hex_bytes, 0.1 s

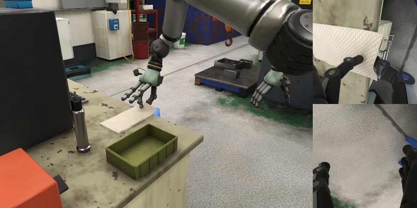R 506 438 936, 0 100 0, -100 0 -7, 126, tips 0 -75 145, 23 74 147, 0 74 147, -23 74 147. L -51 419 869, -28 91 -31, 60 42 68, 13, tips 0 20 145, 23 -99 132, 0 -11 147, -23 -103 129. Camera 1145, 0 43 90, 100 0 0

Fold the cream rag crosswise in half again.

800800800800800800000800800800800800800800800800800800800800815800800800800F988007EE800800800800800816801800800800
